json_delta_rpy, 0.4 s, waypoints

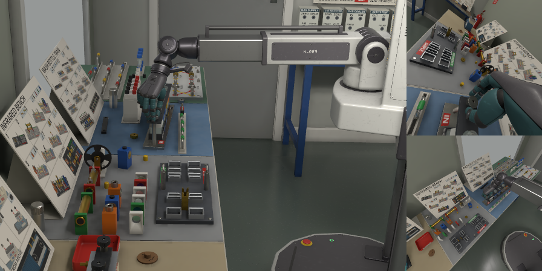R 702 293 116, 1 -1 -100, 19 98 -1, 24, tips 15 31 122, 24 69 123, 6 69 123, -9 31 78, -18 32 70. Base. Camera 61 2127 849, 23 -90 -38, -96 -26 3

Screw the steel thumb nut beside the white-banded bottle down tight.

{"arm": {"position": {"x": -2.5, "y": 1.4, "z": 0.0}, "rotation": {"roll": 0.4, "pitch": -0.1, "yaw": -54.1}, "grip": 0.05, "thumb": {"thumb_x": 1.0, "thumb_y": 11.5, "thumb_z": -4.3}, "index": {"index_x": -0.9, "index_y": -7.9, "index_z": -1.1}, "middle": {"middle_x": 0.1, "middle_y": -6.5, "middle_z": -1.9}, "ring": {"ring_x": 0.0, "ring_y": -1.0, "ring_z": -4.0}, "little": {"little_x": 2.0, "little_y": -1.0, "little_z": -3.9}}, "base": {"forward": -0.1, "left": -0.4, "turn_left": 0.0}}
